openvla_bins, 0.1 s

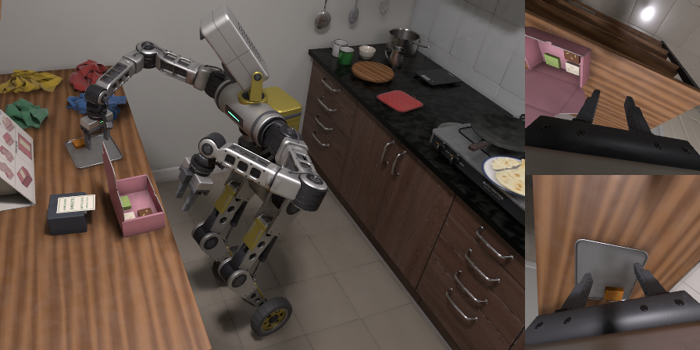R -617 -126 1810, -20 72 66, -55 47 -69, 73. L -233 75 1416, -47 74 48, 47 67 -58, 44. Base. Camera 1141, 8 -79 -60

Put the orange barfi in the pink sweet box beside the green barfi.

113 120 140 126 139 137 170 128 128 128 128 128 128 103 128 128 128
